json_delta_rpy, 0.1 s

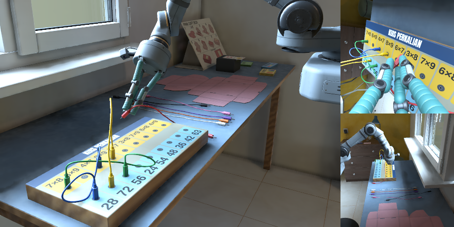R 567 337 127, 2 70 -71, 83 -41 -38, 13. Camera 58 1030 430, 45 -82 -35, -88 -48 0

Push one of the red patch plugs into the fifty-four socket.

{"arm": {"position": {"x": -17.0, "y": 9.7, "z": 6.3}, "rotation": {"roll": 1.7, "pitch": 7.9, "yaw": -3.2}, "grip": 0.00}}
